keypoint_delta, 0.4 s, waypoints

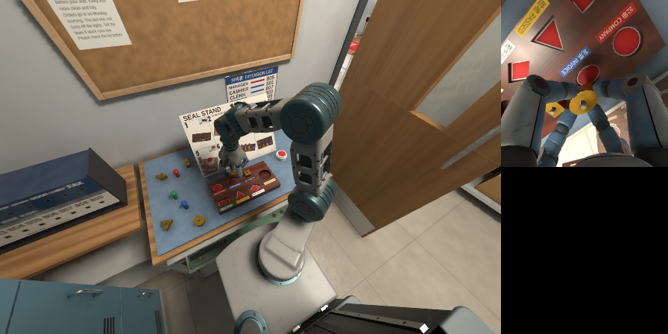R -72 610 449, 1 100 0, -50 0 87, 24, tips 0 -24 157, 29 0 157, 0 19 157, -28 0 157. Base. Head -26 52. Camera 694, 0 79 61, 100 0 0

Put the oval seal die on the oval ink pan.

R490514484488500510506500485t500513494i480500491m500483492r520500491 B500500500
